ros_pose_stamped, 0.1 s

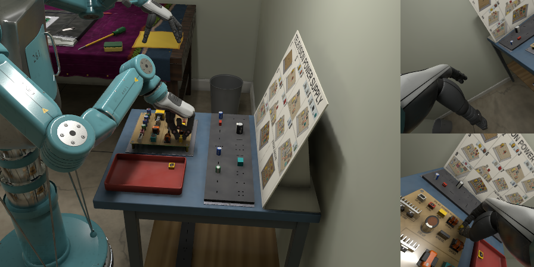R 508 -149 45, 0 0 -100, 98 -22 0, 0, tips 15 38 124, 18 56 125, 7 45 64. L 470 261 170, 0 0 -100, -100 0 0, 96, tips 15 12 123, 21 -106 124, 4 -106 125. Base. Camera 455 -1037 654, 10 82 -56, 99 -11 2
right_pose: {position: {x: 0.5082, y: -0.1493, z: 0.0453}, orientation: {x: -0.782, y: -0.624, z: -0.003, w: 0.001}}
right_gripper: {position: 0.0000}
right_thumb: {thumb_x: 0.0155, thumb_y: 0.0382, thumb_z: 0.1239}
right_index: {index_x: 0.0176, index_y: 0.0556, index_z: 0.1252}
right_middle: {middle_x: 0.0066, middle_y: 0.0448, middle_z: 0.0639}
left_pose: {position: {x: 0.4698, y: 0.2609, z: 0.1699}, orientation: {x: -0.707, y: 0.707, z: 0.000, w: 0.000}}
left_gripper: {position: 0.0960}
left_thumb: {thumb_x: 0.0152, thumb_y: 0.0120, thumb_z: 0.1231}
left_index: {index_x: 0.0212, index_y: -0.1057, index_z: 0.1242}
left_middle: {middle_x: 0.0041, middle_y: -0.1062, middle_z: 0.1253}
base: {forward: 0.0000, left: 0.0000, turn_left: 0.000}

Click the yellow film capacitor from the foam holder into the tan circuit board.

right_pose: {position: {x: 0.5075, y: -0.1485, z: 0.0384}, orientation: {x: -0.782, y: -0.624, z: -0.001, w: 0.002}}
right_thumb: {thumb_x: 0.0187, thumb_y: 0.0635, thumb_z: 0.1124}
right_index: {index_x: 0.0208, index_y: 0.0303, index_z: 0.1125}
right_middle: {middle_x: 0.0066, middle_y: 0.0448, middle_z: 0.0627}
left_pose: {position: {x: 0.4703, y: 0.2610, z: 0.1695}, orientation: {x: -0.707, y: 0.707, z: 0.000, w: 0.000}}
base: {forward: 0.0002, left: 0.0001, turn_left: 0.000}
